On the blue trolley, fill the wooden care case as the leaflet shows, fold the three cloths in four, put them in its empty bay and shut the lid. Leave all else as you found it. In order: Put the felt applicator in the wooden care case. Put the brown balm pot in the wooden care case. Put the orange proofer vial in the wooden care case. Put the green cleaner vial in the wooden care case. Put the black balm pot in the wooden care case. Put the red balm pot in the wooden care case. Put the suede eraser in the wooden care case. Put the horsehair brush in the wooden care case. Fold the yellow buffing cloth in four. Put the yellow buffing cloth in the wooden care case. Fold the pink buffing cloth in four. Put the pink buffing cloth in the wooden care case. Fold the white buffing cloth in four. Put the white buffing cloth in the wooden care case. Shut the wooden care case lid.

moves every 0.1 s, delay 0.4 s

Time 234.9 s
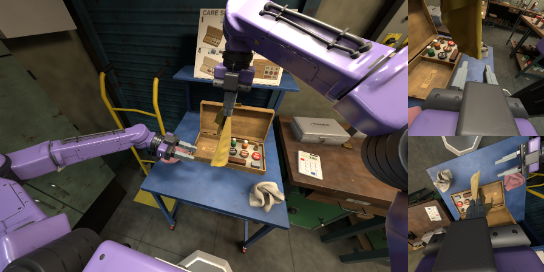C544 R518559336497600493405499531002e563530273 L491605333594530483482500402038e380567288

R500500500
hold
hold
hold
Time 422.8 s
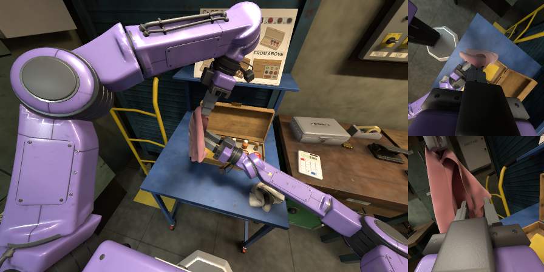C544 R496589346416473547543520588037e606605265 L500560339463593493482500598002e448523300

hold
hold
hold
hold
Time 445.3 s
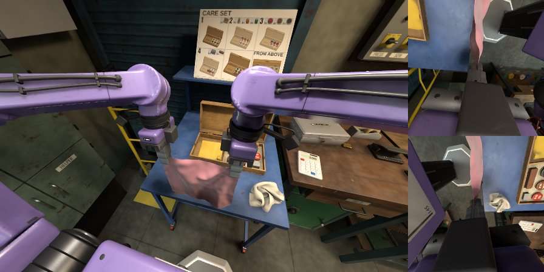C544 R520584297496599484523516596002e578511246 L470585310499599483474484405002e397526280

R498522489495500501500 L496521489494500502500e492521516
R499524493496500501500 L498523493e493522516
R499525497 L499525497e495519514
R500525498 L500525499499500500500
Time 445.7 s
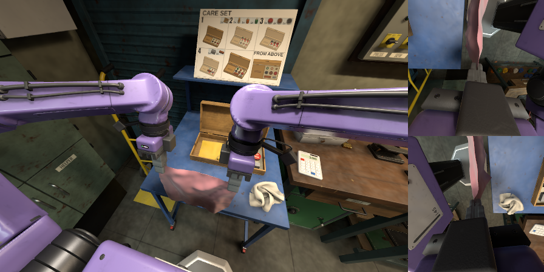C544 R519590290493597475525526593002e580512248 L467590304493597476475475407002e394532284

R500523499 L500523499499500500500
R500521499 L500521499499500500500
R500516500499500501500 L500516499
R500511500 L500511500
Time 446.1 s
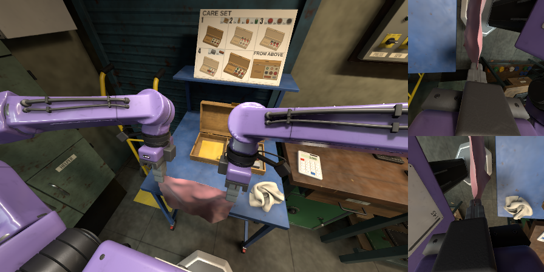C544 R518598288492595471525530592002e579514251 L466598302492595471475470408002e392538289

hold
R501502500500500500500
hold
hold
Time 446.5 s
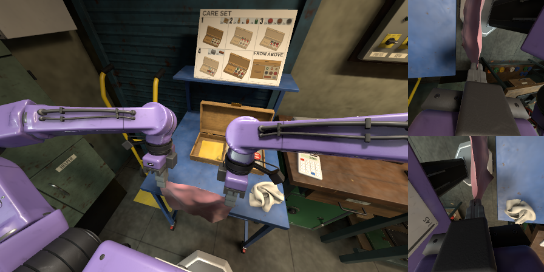C544 R518605288492595470525531592002e579516254 L466605302492595471475469408002e392540291

hold
L500500500
R500500500
R500502500 L500502500
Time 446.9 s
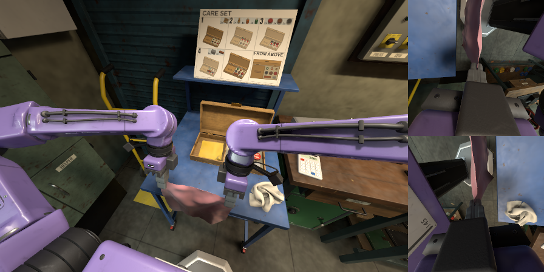C544 R518606288492595470525531592002e579516254 L466605302492595471475469408002e392541291

R500505500 L500505500499500500500
R500513500499500500500 L500512500
R500520500 L500519500498500500500
R500527500498500500500 L500526500498500501500
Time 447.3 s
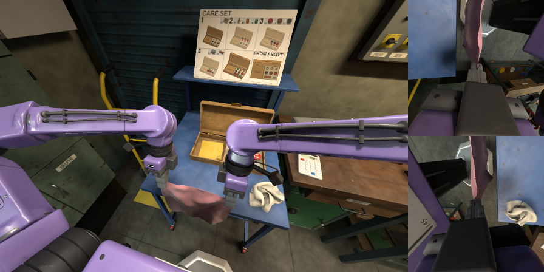C544 R518606288492595470525531592002e579516254 L466605302492595471475470408002e392541291

R501532500498500501500 L499531501498500501500
R501535500498500501500 L499533501498500501500
R501536500498500501500 L500534501498500500500e503514513
R501536500497500501500 L500534501498500500500e503515513
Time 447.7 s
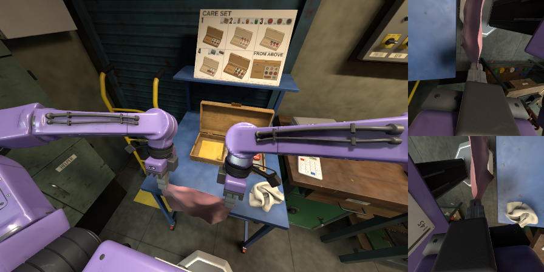C544 R518610288492595469525532592002e578518257 L466610302492595469475468409002e393542293

R501536501 L500535501498500500500
R501533503497500501500 L500532503497500501500
R502529506 L501529506497500501500
R504522511497500501500 L503523512497500501500
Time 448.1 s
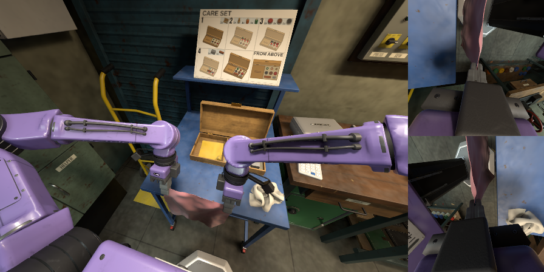C544 R518622288491594467524535591002e577522264 L466621302491594467475465409002e394546298

R505516515497500501500 L505517516497500501500
R505511518497500501500 L506513521497500501500
R505509519497500501500 L506511522497500500500
R505508520497500501500 L506509523497500500500
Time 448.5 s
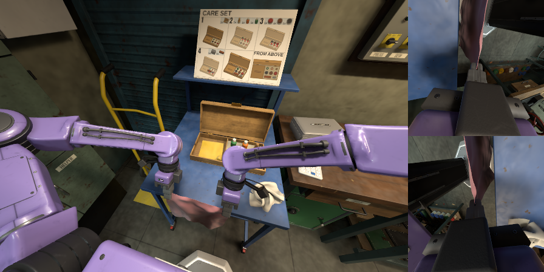C544 R519633289490593463524538589002e575529270 L466632303490592463476462411002e398549302

R506506521497500501500 L506508522497500500500e514506512
R506504522 L506505522e514505511
R506502522 L506503522e512504509
R506500522 L506500522e513502508
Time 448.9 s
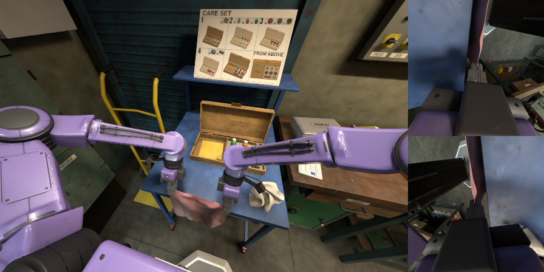C544 R521637295489591460523542588002e575534275 L468636310489591460476458412002e403550307

R506500522 L506500522e512502507
R506499522 L506499522e512502507
R506499522 L506499522
R506499522 L506499522
